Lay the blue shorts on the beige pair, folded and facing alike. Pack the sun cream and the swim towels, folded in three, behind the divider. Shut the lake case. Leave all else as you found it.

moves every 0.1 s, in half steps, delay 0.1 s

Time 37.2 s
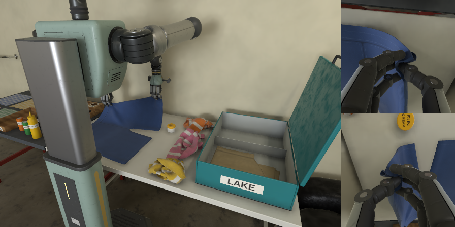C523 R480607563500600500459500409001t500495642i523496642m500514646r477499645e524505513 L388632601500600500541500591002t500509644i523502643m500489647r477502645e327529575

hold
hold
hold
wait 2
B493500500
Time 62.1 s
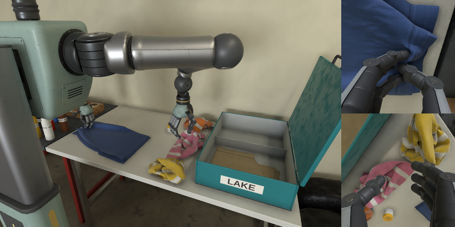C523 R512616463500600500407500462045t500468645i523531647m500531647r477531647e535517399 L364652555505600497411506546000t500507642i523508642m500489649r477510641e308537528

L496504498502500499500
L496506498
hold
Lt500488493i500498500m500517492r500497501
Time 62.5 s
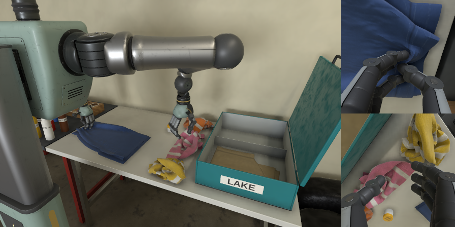C523 R512616463500600500407500462045t500468645i523531647m500531647r477531647e535517400 L364653555506600498411506546000t500507642i523508642m500489649r477510641e307538528

Lt500503499i500484504m500502497r500481505
Lt500521503i500471505m500489498r500467506
Lt500526503i500467504m500483498r500463505
Lt500529503i500472502m500481499r500470502
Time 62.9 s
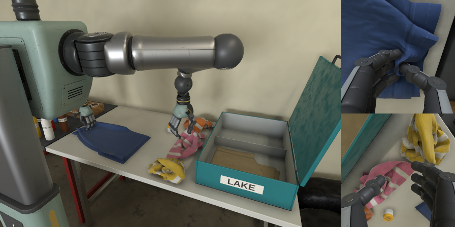C523 R512616463500600500407500462045t500468645i523531647m500531647r477531647e535518400 L364654555506600498411506545012t500515643i523490646m500485647r477491645e307538528

Lt500524501i500477500m500479499r500473500
Lt500520500i500482499m500483498r500479499
Lt500516500i500487499m500494500r500484499
Lt500512500i500499500m500501501r500495500
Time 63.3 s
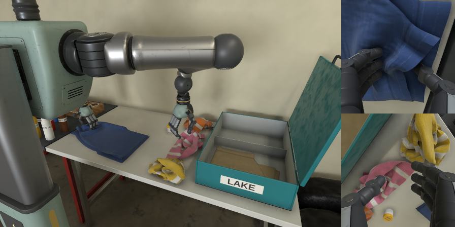C523 R512616463500600500407500462045t500468645i523531647m500531647r477531647e535517399 L364654555506600498411506545057t500537644i523463646m500463645r477461646e307538528

Lt500496500i500505501r500503501
Lt500482498i500511500m500507500r500511501
Lt500473494i500513498m500511498r500515499
Lt500475494i500512498m500511498r500514498
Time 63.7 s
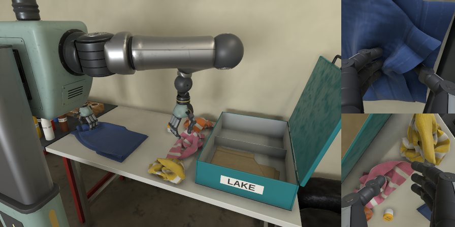C523 R512616463500600500407500462045t500468645i523531647m500531647r477531647e535517399 L363654555506600498411506545048t500533644i523467646m500467646r477464646e308538528

Lt500484497i500510499m500510499r500511499
Lt500495500
Lt500501503i500503501r500503501
Lt500503503i500502501m500501501
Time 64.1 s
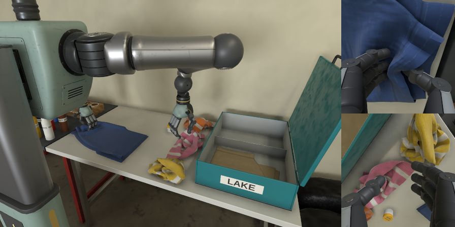C523 R512616463500600500407500462045t500468645i523531647m500531647r477531647e535517399 L364654555506600497411506545020t500516641i523479645m500479645r477477645e308538528

Lt500504503i500501501
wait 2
Lt500502501r500500501
L499496498t500503501i500499501m500499501
L497492500t500507501i500495501m500496501r500496501
L494490502t500512501i500491500m500492500r500493500
L491488504t500513501i500490500m500491500r500492500
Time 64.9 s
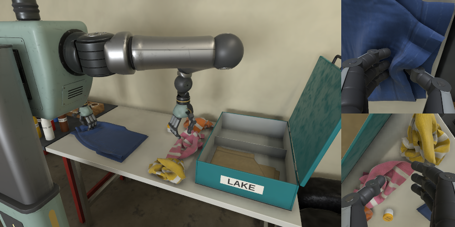C523 R512616463500600500407500462045t500468645i523531647m500531647r477531647e535517399 L363653555506600498411506545026t500521644i523478647m500477646r477476647e307537528

L486488505m500493500r500494500
L483494507
L481498508
L481500508
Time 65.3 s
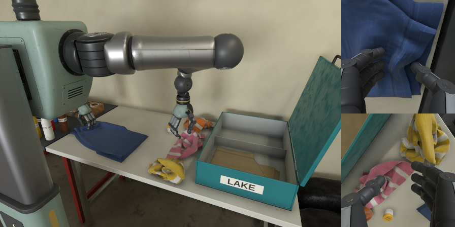C523 R512616463500600500407500462045t500468645i523531647m500531647r477531647e535517399 L361651556506600498411506546046t500532645i523469646m500469646r477469647e305536527

L485500506
L486500505
L490500502
hold
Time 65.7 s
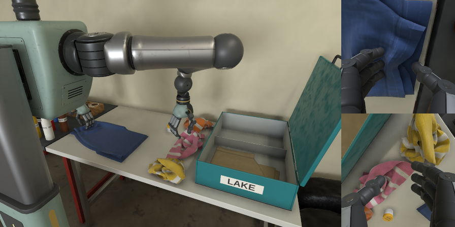C523 R512616463500600500407500462045t500468645i523531647m500531647r477531647e535517399 L358652558506600497411506545047t500533645i523468646m500468647r477469647e304536527

L499498498
hold
hold
L499502498
L499506498
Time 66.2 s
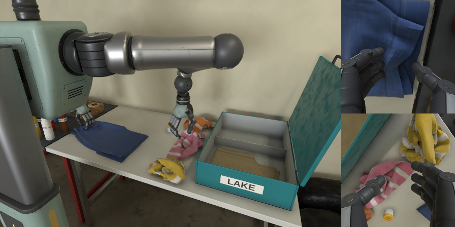C523 R512616463500600500407500462045t500468645i523531647m500531647r477531647e535517399 L357652558506600498411506545047t500533645i523468646m500468647r477469647e304536527

L499510498
L499510498
L499508498
L499506498
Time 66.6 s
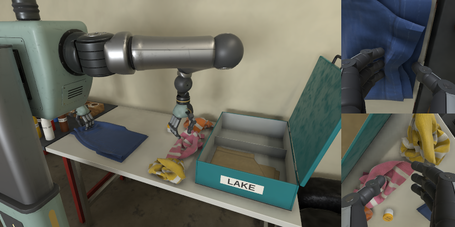C523 R512616463500600500407500462045t500468645i523531647m500531647r477531647e535517399 L357654558506600497411506545047t500533645i523468646m500468647r477469647e304537527

hold
Lr500499500
hold
Lm500499500
Lt500498500i500501500m500501500r500501500
L500504497t500495500i500505500m500505500r500505500
L504504495
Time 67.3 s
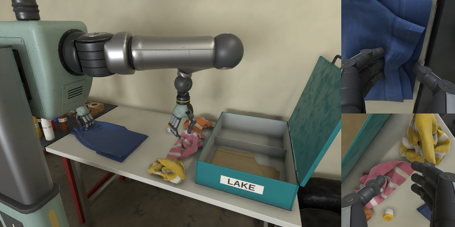C523 R512616463500600500407500462045t500468645i523531647m500531647r477531647e535517400 L357654558506600498411506545047t500533645i523468646m500468646r477469646e304537527

L504502495t500495500i500505500m500505500r500505500
L502502496t500495500i500505500m500505500r500505500
L502504496t500495500i500505500m500505500
L504504495t500495500i500505500m500505500r500504500
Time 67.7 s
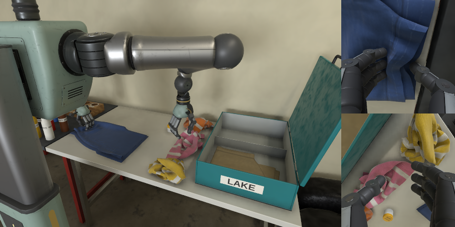C523 R512616463500600500407500462045t500468645i523531647m500531647r477531647e535517399 L358654558506600498411506545038t500529645i523473646m500473646r477474646e305538527

L504502495t500495500i500505500m500505500r500504500
L502504496t500495500i500505500m500505500r500504500
L502504496t500494500i500505500m500505500r500504500
L504504495t500494500i500505500m500505500r500504500
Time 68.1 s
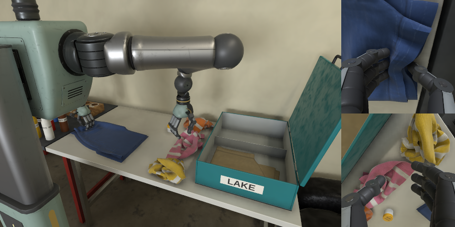C523 R512616463500600500407500462045t500468645i523531647m500531647r477531647e535517400 L359654558506600498411507545030t500525645i523478646m500478647r477478646e305538527

L504504495t500494499i500505500m500505500r500504500
L501504494t500499499i500505500m500505500r500504500
L501504494i500505500m500505500r500504500
L502506496i500505500m500505500r500504500
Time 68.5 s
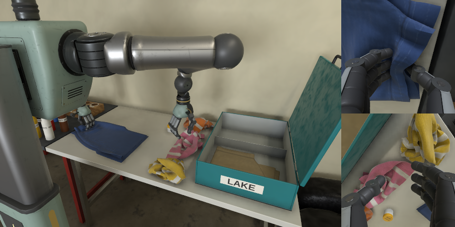C523 R512616463500600500407500462045t500468645i523531647m500531647r477531647e535517400 L360654557506600498411507546023t500522645i523482647m500481647r477482646e306538527

L502506496i500505500m500506500r500504500
L501506494t500499500i500505500r500504500
L501506494t500499500i500505500m500506500r500504500
L501506494i500506500m500506500r500504500
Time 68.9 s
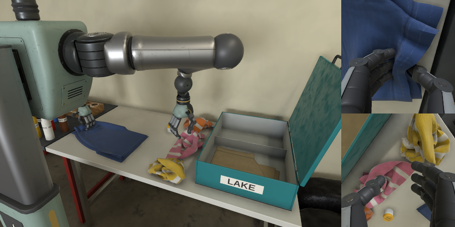C523 R512616463500600500407500462045t500468645i523531647m500531647r477531647e535517400 L361654557506600498411507545021t500524645i523487647m500486647r477486646e306538527

Lt500499500i500506500m500506500r500504501
Lt500499500i500506500m500506500r500504501
Lt500499500i500506499m500502499r500505500
L496508498i500507499r500506499
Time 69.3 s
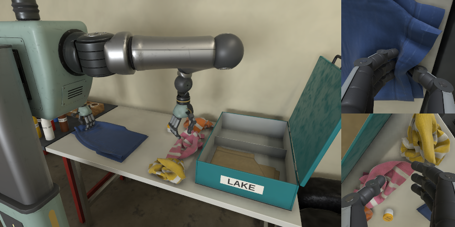C523 R512616463500600500407500462045t500468645i523531647m500531647r477531647e535517400 L362654556506600498411507545019t500526645i523492647m500489648r477489647e306538527

L496508498498500501500i500507499r500507499
hold
Lr500506500
Lt500499500r500504500
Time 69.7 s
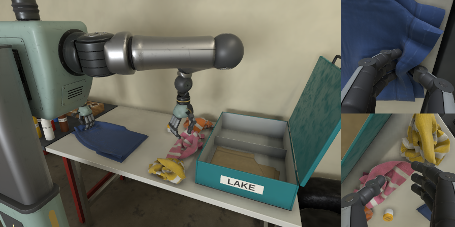C523 R512616463500600500407500462045t500468645i523531647m500531647r477531647e535517400 L362654556506600497411507545019t500526645i523497647m500490647r477494647e307538528

Lt500489497i500506497m500505498r500506497
Lt500480493i500510495m500510496r500510495
L496506498t500475490i500513493m500513495r500513493
L499502496
Lt500483493m500511496r500509496
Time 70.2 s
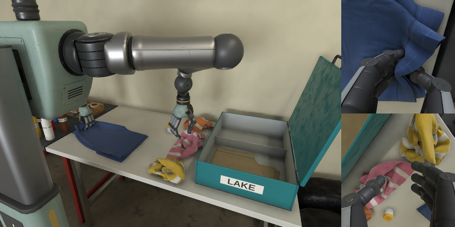C523 R512616463500600500407500462045t500468645i523531647m500531647r477531647e535518400 L362654556506600497411507545007t500518643i523503645m500493645r477500645e307538528

L498500497t500483493i500508496
L499498498
hold
L499500498
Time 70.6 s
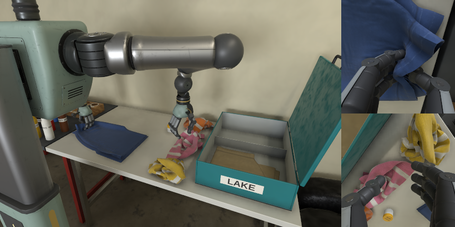C523 R512616463500600500407500462045t500468645i523531647m500531647r477531647e535517399 L362654556506600497411507545006t500517643i523504645m500493646r477503644e307538528

Li500508496
hold
hold
Lr500507497
hold
Lm500512495
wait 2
L502484496501500502500t500482492
L507466493503500505500
L513450491505500507500e510474510
L518442490505500507500
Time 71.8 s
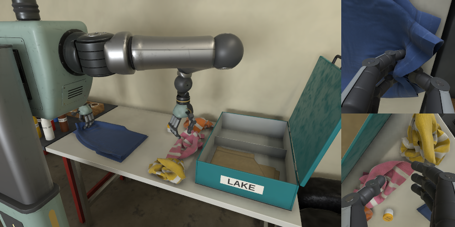C523 R512616463500600500407500462045t500468645i523531647m500531647r477531647e535517399 L363650555504600498411505546005t500516643i523504644m500493646r477504644e306537528

L525438487503500505500
L532442483501500504500
L537446479
L542450476
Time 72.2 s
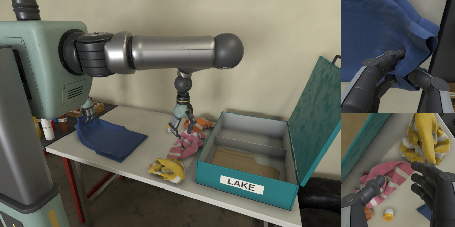C523 R512616463500600500407500462045t500468645i523531647m500531647r477531647e535517399 L368638553500600500411500545005t500516643i523505644m500493646r477504644e308531530

L538456478
L537458479
L532464483
L522474487
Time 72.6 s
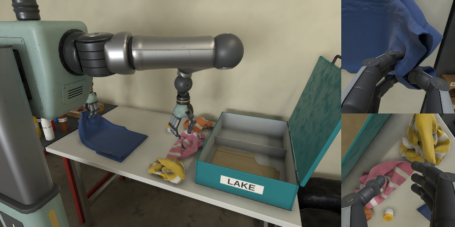C523 R512616463500600500407500462045t500468645i523531647m500531647r477531647e535517399 L377628548500600500411500546005t500516643i523505644m500493646r477505643e312528532

L511486492
hold
hold
L497498500
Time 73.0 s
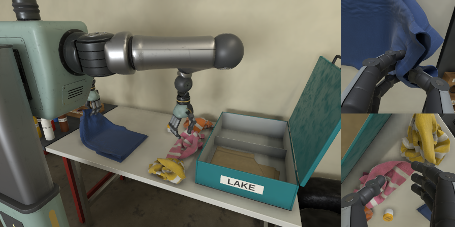C523 R512616463500600500407500462045t500468645i523531647m500531647r477531647e535517399 L380625547500600500411500546005t500516643i523505644m500493646r477505643e315527533

hold
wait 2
L513490491e516494506
L527482483e530480511
L541476478e545470515
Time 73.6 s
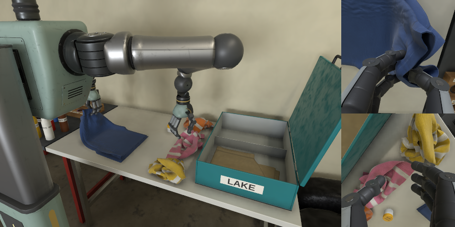C523 R512616463500600500407500462045t500468645i523531647m500531647r477531647e535517399 L382624546500600500411500545005t500516643i523505644m500493646r477505643e315526533

L549474473e552466515
L554470472e556466514
L553472470e554476511
L554478469e557480509
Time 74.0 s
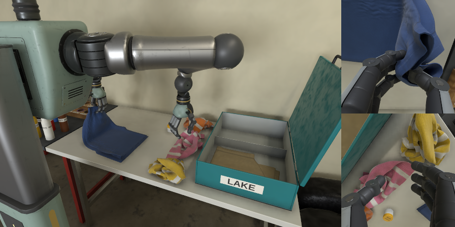C523 R512616463500600500407500462045t500468645i523531647m500531647r477531647e535517399 L393618540499600500411499546005t500516643i523505644m500493646r477505643e325519536

L557482470e563476507
L557488470e562480505
L557496470e564498501
L559502469e562508501
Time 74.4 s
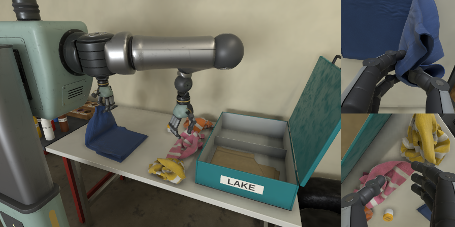C523 R512616463500600500407500462045t500468645i523531647m500531647r477531647e535517399 L406615534499600500411499545005t500516643i523505644m500493646r477505643e338514537

Re499496506 L556510468e560514499
L556514468e562514498
L556518468500498497500e563516495
L555520471
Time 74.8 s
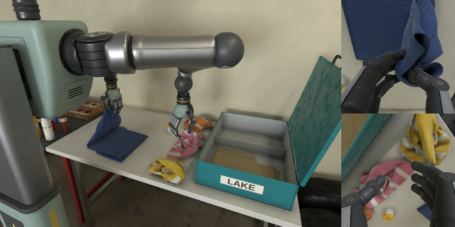C523 R513616463500600500407500462045t500468645i523531647m500531647r477531647e535517400 L419618528499600500411499545005t500516643i523505644m500493646r477505643e352517537

L553520470
L553522470
L551524472500498500500
L551528472
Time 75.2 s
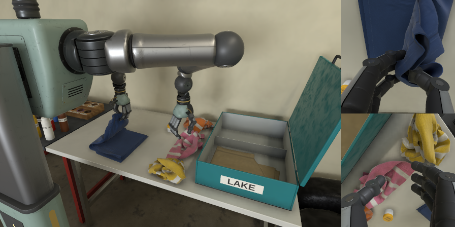C523 R512616463500600500407500462045t500468645i523531647m500531647r477531647e535516400 L432623521500600500410500544005t500516643i523505644m500493646r477505643e365521534

L548534474
L544540476
L540542477
L538546478
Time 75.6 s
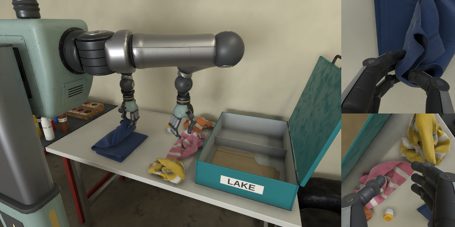C523 R513616463500600500407500462045t500468645i523531647m500531647r477531647e535516400 L443632516499600500410500544005t500516643i523505644m500493646r477505643e377527529

L537548479
L533546481
L529544482
L522536487
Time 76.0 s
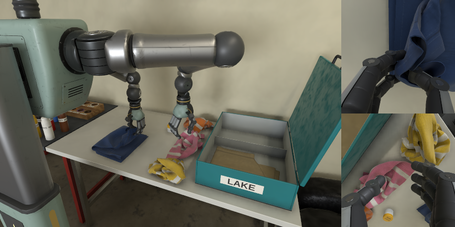C523 R513616463500600500407500462045t500468645i523531647m500531647r477531647e535516400 L451642512499600500410499544005t500516643i523505644m500493646r477505643e387535523

L516528489
L510514493
hold
hold
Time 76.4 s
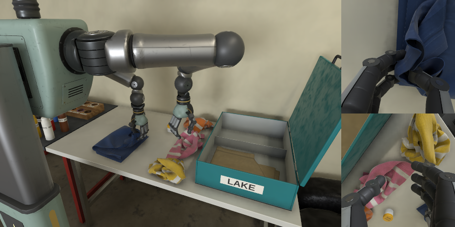C523 R513616463500600500407500462045t500468645i523531647m500531647r477531647e535516400 L454648510499600500410499544005t500516643i523505644m500493646r477505643e391540518

hold
hold
hold
L496498501
hold
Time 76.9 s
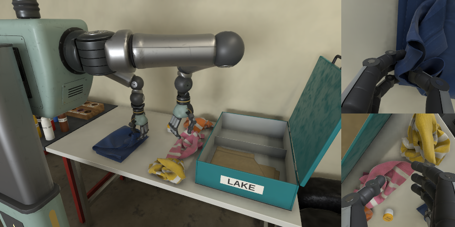C523 R512616463500600500407500462045t500468645i523531647m500531647r477531647e535516400 L454648510500600500410500544005t500516643i523505644m500493646r477505643e391539518

hold
hold
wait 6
L500506497498500497500t500484493i500506497m500512495r500503498
L502512496497500492500t500493497i500493501m500501498r500492502
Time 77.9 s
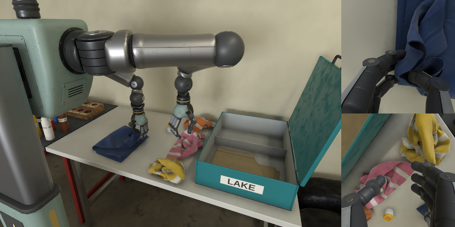C523 R513616463500600500407500462045t500468645i523531647m500531647r477531647e535516400 L454648510500600500410500544005t500516643i523505644m500493646r477505643e391539518

L499508498496500491500t500510501i500476503m500485500r500474504
L496502498496500491500t500521502i500464502m500479500r500463503
L496500498496500491500t500523503i500469501m500474500r500468502
L497498500495500493500t500521501i500481500r500480500
